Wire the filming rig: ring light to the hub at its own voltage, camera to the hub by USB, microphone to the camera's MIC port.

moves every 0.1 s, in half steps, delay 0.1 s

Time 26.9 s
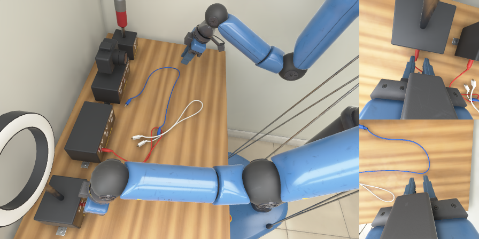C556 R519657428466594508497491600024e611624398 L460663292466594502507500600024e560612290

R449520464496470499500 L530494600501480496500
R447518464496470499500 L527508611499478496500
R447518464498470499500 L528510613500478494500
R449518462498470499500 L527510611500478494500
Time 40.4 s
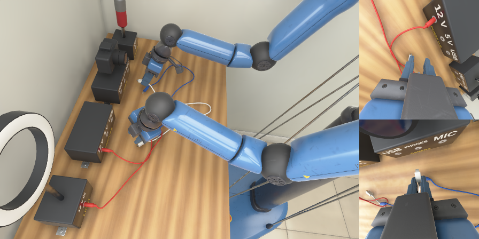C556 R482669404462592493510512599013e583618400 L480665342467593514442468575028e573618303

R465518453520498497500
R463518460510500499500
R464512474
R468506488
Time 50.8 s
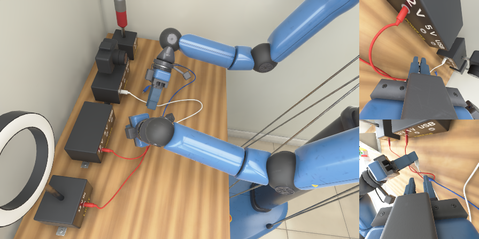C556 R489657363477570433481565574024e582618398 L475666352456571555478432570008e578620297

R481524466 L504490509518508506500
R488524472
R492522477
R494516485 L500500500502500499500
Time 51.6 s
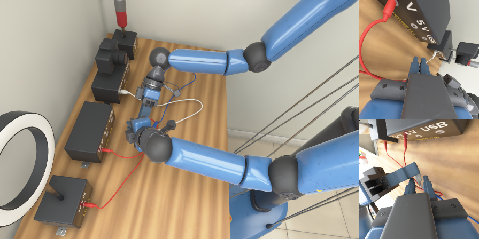C556 R484666353477570433481565574024e577616396 L475665353456562565484423562008e579620296

hold
R500500500502500499476
hold
hold
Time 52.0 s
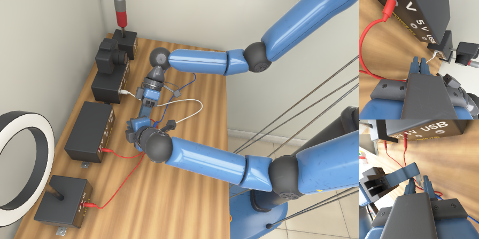C556 R484666353477571433481564575024e577616395 L475664353456562565484423562008e579620296

hold
hold
hold
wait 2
L500500500500500500520
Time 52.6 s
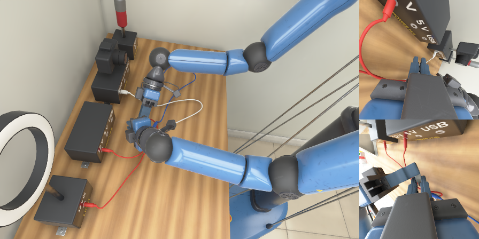C556 R484666353477571433481564575013e577616395 L475664353456562565484423562008e579620296

hold
hold
hold
hold
hold
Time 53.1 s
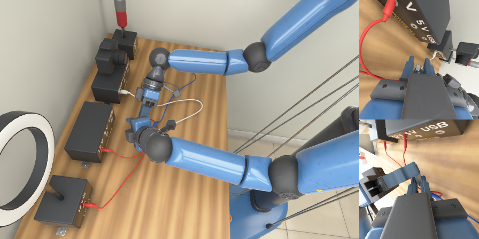C556 R484666353477571433481564575013e577616395 L475665353456562565484423562028e578620296

L505496497
L510488489
L517474469
R502498499 L524458444498500499500
R501498504502502501500 L530456426487500497500
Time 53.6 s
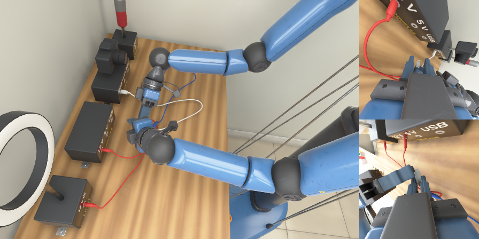C556 R484666353477571433481564575013e577616395 L478661348456562565484424562028e583622294

R499500511509506502500 L534466417472500495500
R494506524520512505500 L541484419458498490500
R491510544533522506500 L548500429445498488500
R488510557543528505500 L550514447441498489500
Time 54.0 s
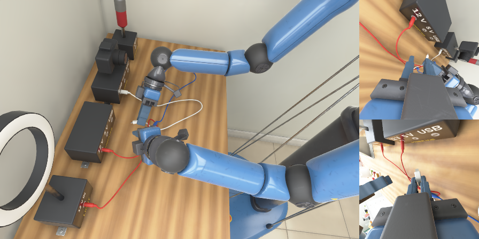C556 R483667357471577443485555582013e581618395 L486655331459578548480442579028e589623292

R487506559547530504500 L548522469441498489500
R490506554542528501500 L539520483452498490500
R491504544533524500500 L525512493472500495500
R494502531525516500500 L512508497487500497500
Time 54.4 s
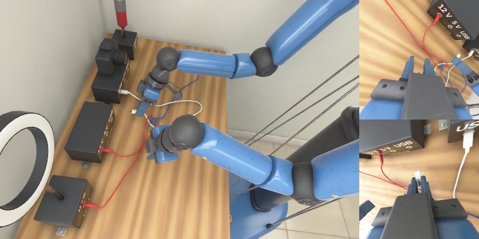C556 R481668370460589477503526596013e583618393 L495658325465593514476476594028e591623294

R498500517515508500500
R500500508506504500500
hold
L502498501
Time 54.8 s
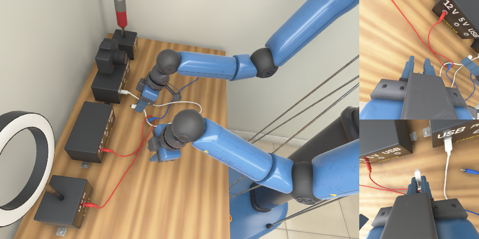C556 R480669373459591488510517598013e583618392 L496659324466593511475480595028e591623294

hold
hold
hold
hold
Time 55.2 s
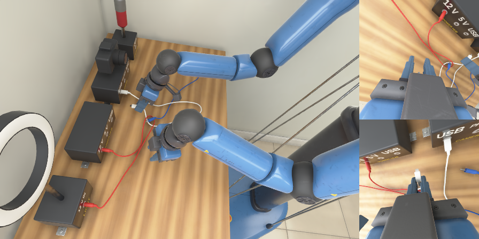C556 R480669373459591488510517598013e583618392 L496659324466593511475480595028e591623294

hold
hold
hold
R496502493504500499500
R492504484510500499500
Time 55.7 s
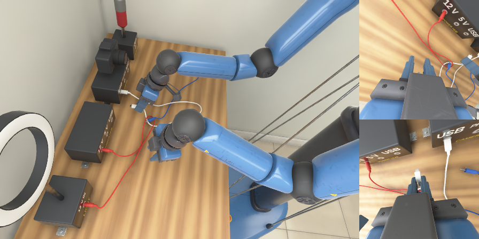C556 R480669372460591489510516598013e582618392 L496659325466593511475480595028e591623294

R481510468518500499500
R472516456522500498500
R465518453518500497500
R463518460512500497500
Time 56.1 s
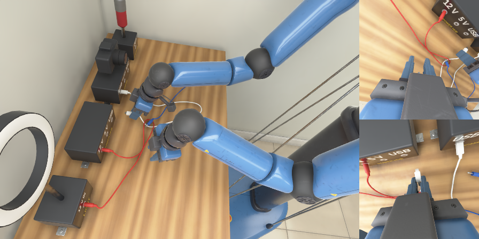C556 R474672364461592502510502600013e574613385 L496659324466593511475480595028e591623294

R466514474
R468506488
R474502496
R480498501
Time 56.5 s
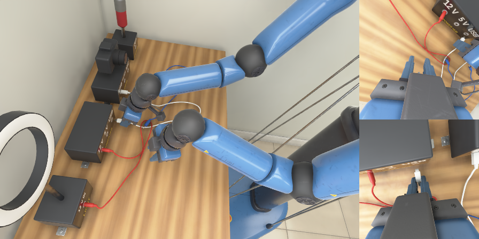C556 R467674360462592504510500600013e565608381 L496659324466593511475480595028e591623294

R484498502501500502500
R482498503 L500500500
R480498501501500504500
R474496503
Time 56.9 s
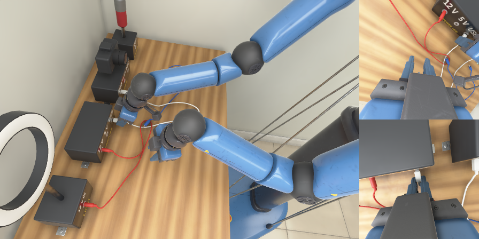C556 R465674361461592504510499600013e562605381 L497659324465593511475480595028e591623294

R472496503500500506500
R469496502
hold
R476496502
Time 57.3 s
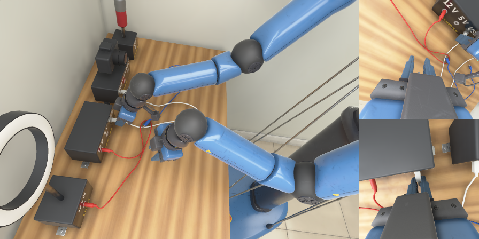C556 R464674361461592504510499600013e561604381 L497659325465593511475480595028e591623294

hold
hold
R484496500499500504500
R490496501499500502500
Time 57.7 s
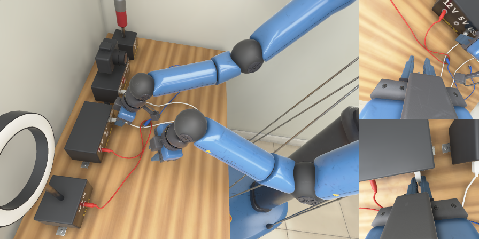C556 R464674361461592504510500600013e561604381 L497659324465593511475480595028e591623294

R498498501
R502498499500500500500
R504498499
hold
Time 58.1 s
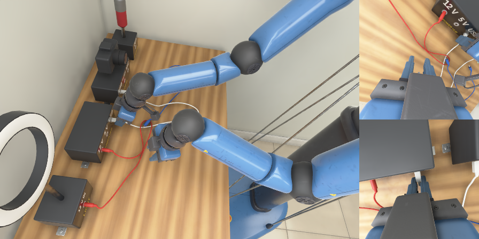C556 R464674361461592504510500600013e562605381 L496659325466593511475480595028e590623294

hold
R504498499500500500515
hold
R504498499
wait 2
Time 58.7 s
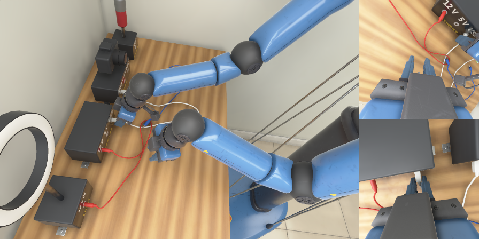C556 R464674361461592504510500599028e562606381 L496659325466593511475480595028e591623294

hold
R502492501
R508480500
R519462508500492500500
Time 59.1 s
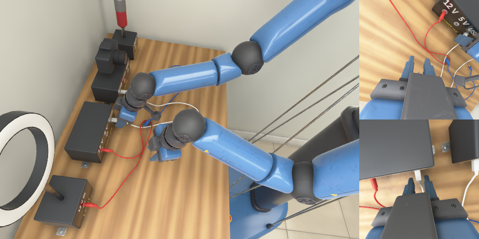C556 R464673361461592504510500600028e563607381 L496659324466593511475480595028e591623294

R533444522500482500500
R537450546500468500500
R533476570500450500500
R529498585499440498500
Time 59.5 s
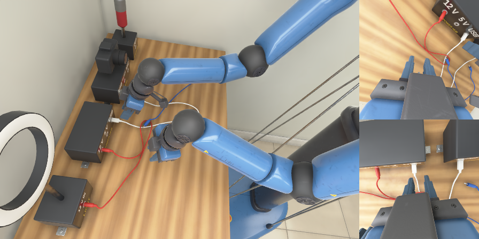C556 R471663368461592497491500600028e573613389 L496659324466593511475480595028e591623294

R525506588499438498500
R525506586500438500500
R527508588500438500500
R529512585500438500500
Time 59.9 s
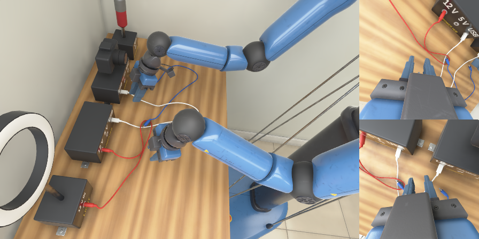C556 R477664387467592479447500585028e576615399 L496659325466593511475480595028e591623294

R528520584502440501500
R526526574502448501500
R520530559500460500500
R513526540500472500500
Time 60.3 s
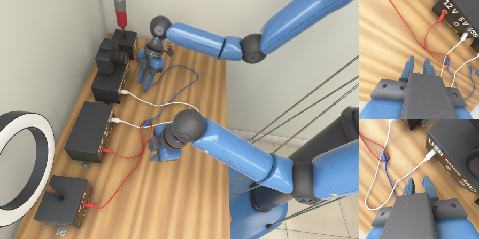C556 R483669404477592468417500556028e573614407 L496659325466593511475480595028e591623294

R506516521502484499500
R503506510502494499500
hold
hold
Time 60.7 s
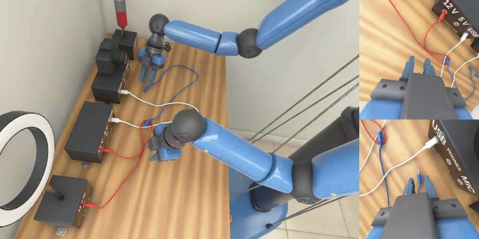C556 R484672408481592465412500547028e572613408 L496659325466593511475480595028e591623294

hold
hold
hold
R500506500 L499502513498496499500
R502516499 L500506531496492499500
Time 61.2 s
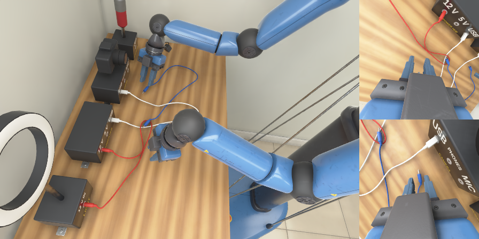C556 R484672408481592466412500548028e572613408 L496659325466593511475480595028e590623295

R500526500 L499510560493484498500
R500532500 L498514587491476496500
R501528502 L498516602488474495500
R501522502500502500500 L499516604488472495500
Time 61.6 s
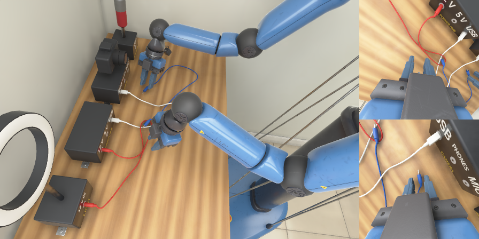C556 R484678408481592466412500548028e571612408 L496662340467594500461486591028e582620303

R500514500 L500516603490472492500
R500506500 L500518603492472492500
L501526599492474494500
L501536589492476494500
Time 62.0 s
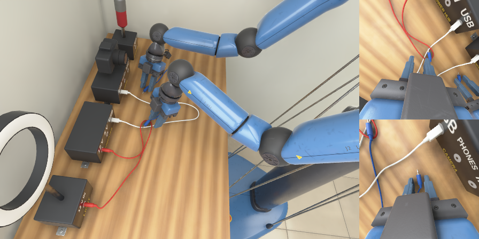C556 R484681408481592466412500548028e571612408 L496666363474595486442496582028e570612321

L502550555497486495500
L501558520499494498500
L502552499
L501534496
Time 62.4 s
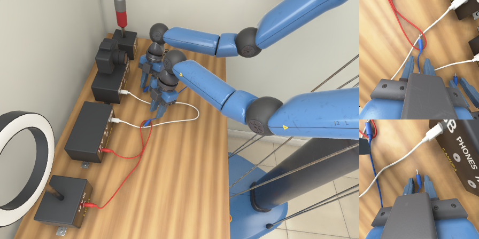C556 R484681409481592466413500548028e571612408 L496677373478595480435501576028e565605329

L501520498
L502508499
L500502500
hold
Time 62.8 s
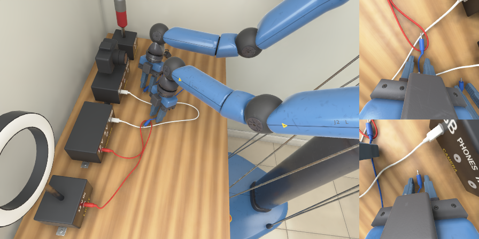C556 R484681408481592466412500548028e571612408 L496681373478596481435500576028e564604329

hold
hold
R500500500500500500472 L500500500500500500472
hold
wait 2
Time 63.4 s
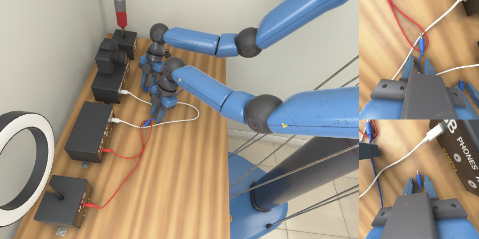C556 R484681408481592466413500548028e571612409 L496681373478596481435500576027e564604329

hold
hold
hold
hold
